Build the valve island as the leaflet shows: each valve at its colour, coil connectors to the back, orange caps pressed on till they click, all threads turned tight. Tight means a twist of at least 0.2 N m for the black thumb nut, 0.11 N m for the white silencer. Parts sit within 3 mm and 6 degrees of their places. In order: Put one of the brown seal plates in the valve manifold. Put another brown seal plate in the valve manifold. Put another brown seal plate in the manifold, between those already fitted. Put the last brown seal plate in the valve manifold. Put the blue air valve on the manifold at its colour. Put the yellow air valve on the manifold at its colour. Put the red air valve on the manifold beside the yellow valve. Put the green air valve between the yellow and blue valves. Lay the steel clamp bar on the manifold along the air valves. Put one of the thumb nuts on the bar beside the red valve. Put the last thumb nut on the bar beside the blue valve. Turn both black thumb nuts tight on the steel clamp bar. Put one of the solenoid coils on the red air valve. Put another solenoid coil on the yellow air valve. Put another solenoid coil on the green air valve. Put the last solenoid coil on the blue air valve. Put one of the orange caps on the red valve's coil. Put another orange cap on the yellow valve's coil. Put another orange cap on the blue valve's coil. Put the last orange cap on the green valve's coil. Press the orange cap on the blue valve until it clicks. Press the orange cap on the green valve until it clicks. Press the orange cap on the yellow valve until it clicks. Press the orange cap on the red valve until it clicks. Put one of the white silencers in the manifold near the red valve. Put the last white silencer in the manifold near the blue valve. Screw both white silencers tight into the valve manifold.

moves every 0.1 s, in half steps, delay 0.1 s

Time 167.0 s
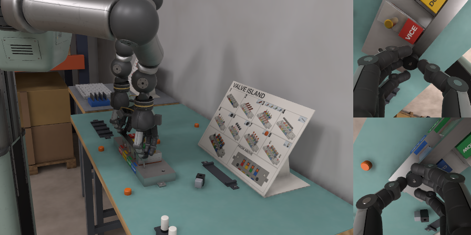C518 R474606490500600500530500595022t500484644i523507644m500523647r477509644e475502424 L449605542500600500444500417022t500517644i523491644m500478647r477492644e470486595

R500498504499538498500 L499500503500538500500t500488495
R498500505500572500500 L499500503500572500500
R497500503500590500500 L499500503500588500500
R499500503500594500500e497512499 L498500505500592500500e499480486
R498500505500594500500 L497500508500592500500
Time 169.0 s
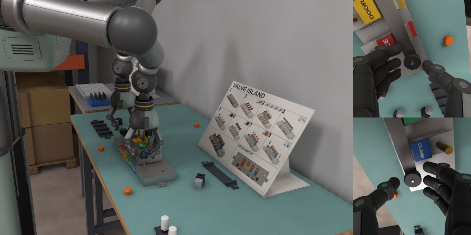C518 R474606491500600500597500526038t500469645i523525646m500525647r477525647e474507423 L450605542500600500400500502036t500528645i523475646m500475646r477475646e470481591

R498498501500424500500t500505499 L498498501500424500500t500495499
R500500500500412500500t500504499 L498498501500412500500t500492499
R500500500500410500500e504484505 L498498501500410500500
R498498501500408500500 L499498498499410498500e499512509
R498496501500416500500t500501500 L498500501499418498500
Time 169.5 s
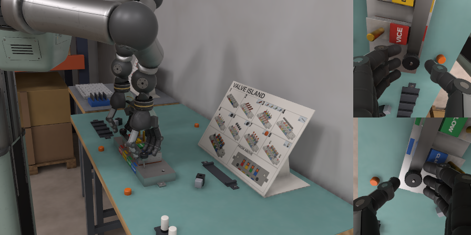C518 R474606491500600500560500580035t500472645i523525646m500525647r477525647e475504423 L450605542500600500420500440036t500528645i523475646m500475646r477475646e470485594

R498498501500446500500 L497500499500448500500
L498500501500482500500
hold
hold
Rt500501500i500499500m500498500r500498500 Lt500498500i500502500m500501500r500501500
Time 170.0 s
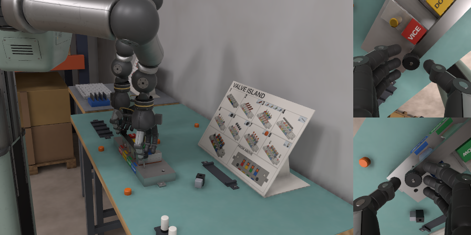C518 R474606491500600500523500597034t500473645i523525646m500525647r477525647e475502424 L450605542500600500450500413034t500527645i523475646m500475646r477475646e470487596

Rt500505500i500495500m500495500r500494500 Lt500495500i500505500m500505500r500505500
R496500501t500508500i500492500m500492500r500491500 Lt500491500i500508500m500508500r500508500
Rt500511500i500490500r500489500 Lt500489500i500510500m500511500r500510500
R498500501t500511500i500490500m500501500r500494500 Lt500494500i500504500m500501500r500504500
Rt500499500i500495500r500494500 Lt500498498i500499499m500502498r500499499
Rt500501499m500498499r500499500 Lt500493496i500500499m500505497r500500499
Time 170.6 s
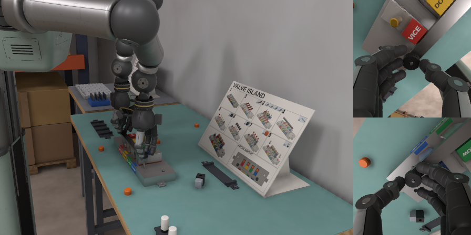C518 R474606491500600500524500597025t500481646i523514647m500523647r477514647e475502424 L450605542500600500450500414024t500520646i523484647m500478648r477484646e470487596

Rt500506497i500499499m500493498r500497498 Lt500488494i500503498m500509497r500503498
Rt500513496i500496498m500490498r500495498
Rt500517493i500494497m500489497r500494497 Lt500488496i500505499m500511497r500504499
Rt500516494
Rt500514495i500498499m500488497 Lm500512497r500502500
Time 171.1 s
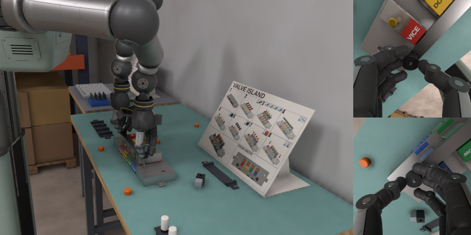C518 R474606490500600500524500597023t500483644i523509644m500523647r477508644e475502424 L450606542500600500450500414022t500518644i523487645m500478647r477487644e470487595

R498498505500506500500r500499500 L499498503500506500500i500502500m500513497r500502500
R498498505500538500500m500487496 L499498503500538500500t500489496
R498498505500574500500 L497500503500572500500m500514496
R498498505500590500500m500486496r500499500 L497500503500588500500
R498500505500592500500i500499500e500510500 L498500505500592500500e500480489
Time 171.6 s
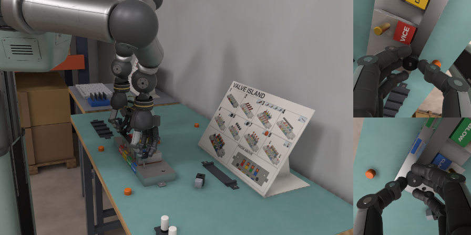C518 R474606490499600500557500582022t500484644i523508644m500523647r477506644e475504423 L450605541500600500422500437022t500517644i523490644m500478647r477489644e470486594

R498500505500592500500 L495500509500594500500t500488496i500501500m500514496r500501500
R497500510501586497500m500486496 L496500510500588500500
R499500507499556498500i500501501 L497502510501554502500m500514496r500502500
R500502506 Lm500515495r500501500
Rt500509496r500501500 L501504508502504499500t500494498i500498500m500513496r500499500
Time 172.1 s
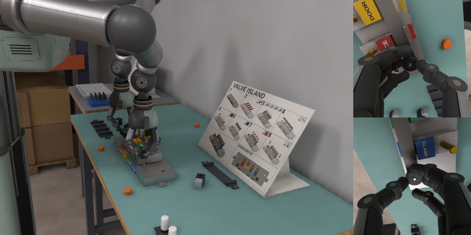C518 R473605490500600500596500529020t500486644i523506644m500523647r477505644e474506423 L449605541500600500400500499019t500515644i523491644m500478647r477490644e470481591

R501502508502502499500t500504499i500503501m500488497r500503501 Lt500499500i500496501m500511497r500496501
Rt500501500i500505502m500491498r500505502 L499504509
Rt500501500i500503501m500494498r500503501 Lt500499500m500507498
Ri500499500m500498500r500499500 L497504510500500500500i500501500m500502500r500501500
R499502507500500500500t500502499i500497499m500501500r500497499 Lt500499499i500502499m500499500r500503499
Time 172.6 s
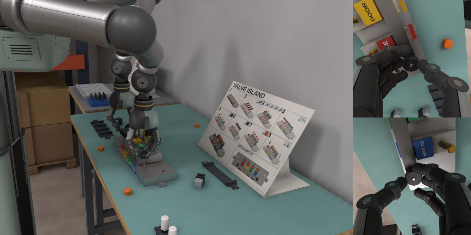C518 R474605490500600500596500529021t500483644i523510645m500522647r477509645e474506423 L449605541500600500400500499021t500518644i523487645m500479647r477487645e470481591

R499502507500498500500t500501499i500498499m500502500r500498499 Li500501499m500499500r500502499
Ri500500499r500500499 L499502507500498500500t500500499m500499500r500500499
Rt500500499m500501500 Li500499500m500499500r500499500
R500500504501498497500t500498500i500503500m500503500r500504500 L499500503500496500500t500502500i500497501m500497500r500496501
R500500504501492497500t500494500i500510501m500506499r500510501 L499500503500492500500t500506500i500490501m500494499r500491501
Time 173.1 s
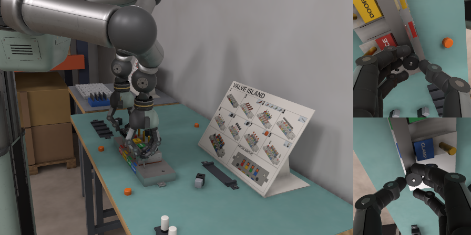C518 R473606491500600500595500530025t500482644i523508644m500525647r477507644e474507423 L449605542500600500400500498025t500520644i523488644m500477648r477488644e469482592

R499500503500482500500t500490500i500514502r500515502 L498500501500482500500t500508500i500489501m500496499r500489501
R499500503500444500500t500490501i500513502m500503500r500513502e503488503 L498500501500444500500t500508500i500491501m500499499r500491501
R498498501500402500500t500495501m500500501 L497500499499404498500t500503501i500495501m500502500r500494501
R498498501500384500500t500499501i500505501m500498500r500505501 L496500500501384497500i500497501m500502500r500497501e502518510
R498498501500390500500m500497500 L496498500500390500500
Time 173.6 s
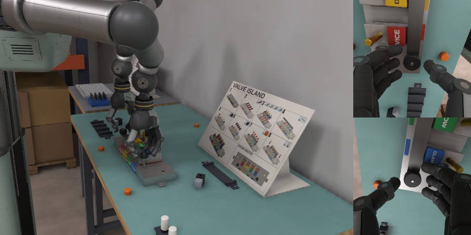C518 R474606491500600500567500574040t500472645i523523646m500530647r477523646e475505424 L450606542500600500415500448036t500527645i523477646m500474647r477476646e470484594

R500498500500430500500t500501500m500497500 L499498498500430500500
Rm500497500 L497500499500476500500i500499500
L498500501
hold
Rt500502500i500499500m500498500r500498500 Lt500498500i500502500m500502500r500501500
Rt500505500i500496500m500494500r500495500 Lt500495500i500505500m500506500r500504500
R496498501t500509500i500492500m500491500r500492500 Lt500491500i500508500m500509500r500508500
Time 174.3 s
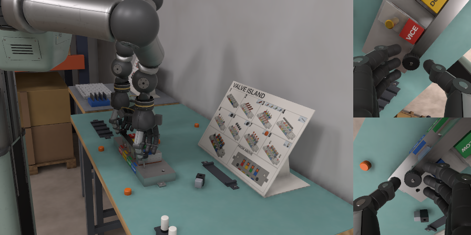C518 R474606491499600500531500595034t500473645i523525646m500525647r477525647e475503424 L450605542500600500444500417034t500527645i523475646m500475647r477476646e470487595

Rt500511500i500490500m500489500r500490500 Lt500489500i500510500m500511500r500510500
Rt500504500i500499500m500498499r500499500 Lt500497500i500501500m500501499r500501500
Rt500504498i500501500m500496498r500500499 Lt500497498i500499499m500503498
Rt500509495i500500498m500493496r500499498 Lt500492496i500501499m500506497r500500499
Rt500512494i500496498m500490496r500496498 Lt500488494i500504498m500510497r500504498
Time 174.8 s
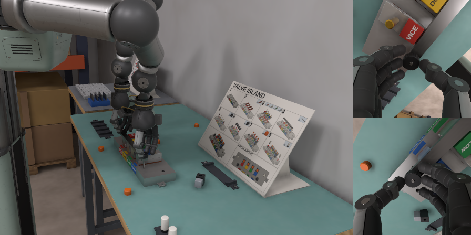C518 R474606491500600500531500595024t500480645i523518646m500522647r477517646e475503424 L450605542500600500444500417024t500520645i523482646m500478647r477481646e470486595

hold
Rt500512496i500496499m500487497r500495499 Lt500488496i500505499m500512497r500505499
R499498503501506497500 L499498503500506500500
R497498503499538498500i500498500e501500497 L499498503500538500500
R497498503500572500500i500498500m500486496 L499498503500572500500t500488496i500502500m500514496
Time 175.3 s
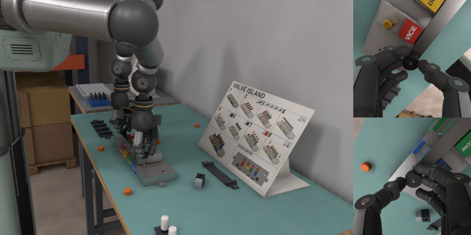C518 R474606490500600500537499593022t500482644i523513644m500522647r477511644e475503424 L449605542500600500439500421022t500518644i523488644m500478647r477487644e470487595

R499498503500588500500r500499500 L499498503500588500500r500501500
R499500503500592500500e497512497 L496500506500594500500e499478486
R495500504500592500500t500511496m500485495 L496500510500592500500r500501500
R494500507500588500500i500499500 L497500510500586500500m500514496
R498502505500556500500r500499500 L497500510500556500500r500501500
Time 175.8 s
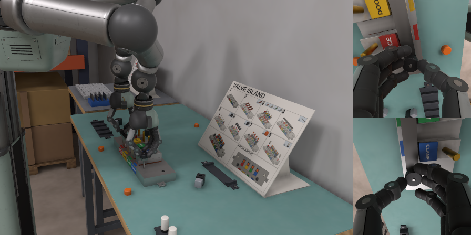C518 R473605491500600500593500537020t500484643i523512644m500522647r477510644e474506423 L449605541500600499401500490020t500517644i523490644m500479647r477489644e470482591

Rt500507498i500500501r500500501 L499502509
Rt500505499i500503501m500490498r500502501 Lt500492497i500499500m500513496r500499500
Lt500497499i500497501m500511497r500496501
Lt500499500m500507498
Rt500501500i500503501m500493498r500504501 Lt500499500i500499500m500502499r500500501
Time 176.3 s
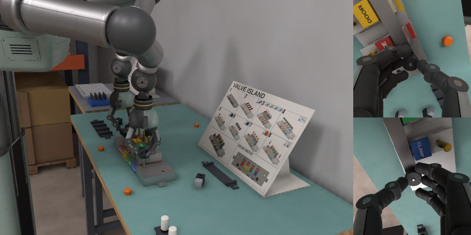C518 R473605491500600500598500521019t500485643i523514645m500522648r477512645e474507423 L449605541500600499400500506021t500517644i523488645m500479648r477487645e469481591

Rt500494501i500508501m500499498r500509501 Lt500499500i500502499m500499500r500502499
R499504503500498500500t500490501i500510501m500503499r500512501 L499502507502498499500i500501499r500502499
Rt500490501i500509501m500504499r500510501 Lt500500499m500499500r500500499
R496502501500498500500t500491501 L499502503500498500500i500499500m500499500r500499500
R496498501499496498500t500495501 L499502503500498500500t500502499i500496500m500497500r500497500
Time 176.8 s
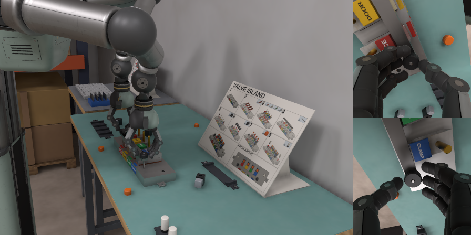C518 R474606491500600501598500522031t500476644i523524646m500524646r477523646e474507423 L449605542500600500400500505024t500519644i523489644m500477648r477488644e469481591

R498498501499492498500t500498500i500501500 L498500501500492500500t500506500i500490501m500494499r500491501
R498498501500482500500 L498500501500482500500t500508501i500489502m500497500r500490502
R498498501500454500500t500501500e503486503 L496500501500454500500t500508501i500491502m500500499r500491502
R498498501500424500500 L496500500500426500500t500503501
R498498501500410500500 L497498499499412498500
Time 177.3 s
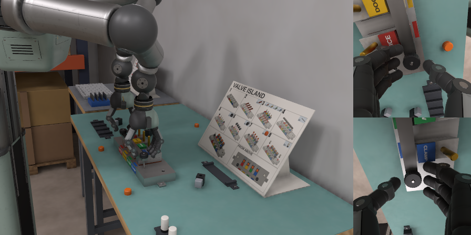C518 R474606491500600500588500547035t500473645i523525647m500525646r477525646e474506423 L450605542500600500402500479036t500527644i523477646m500474647r477477646e470482592

R498500501500408500500 L498498501499408498500r500498500
R499500498499408498500e504486509 L497500499500410500500i500499500
R500498500499416498500 L498500501500416500500
R498498501500446500500 L498500501500446500500
hold
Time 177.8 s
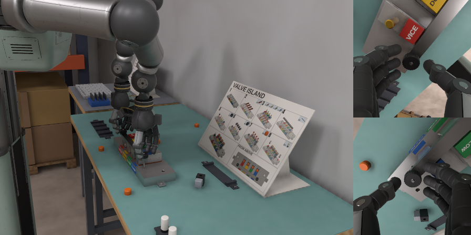C518 R474606491500600500527499596034t500474645i523525647m500525646r477525646e475502424 L450605542500600500448500415035t500527645i523475646m500474646r477475646e470487596

R498498501
L497498499
Rt500501500i500498500m500499500r500499500 Lt500498500i500501500m500501500r500501500
Rt500505500i500495500m500495500r500495500 Lt500495500i500505500m500505500r500505500
R498498501t500508500i500492500m500492500r500492500 Lt500492500i500508500m500508500r500508500
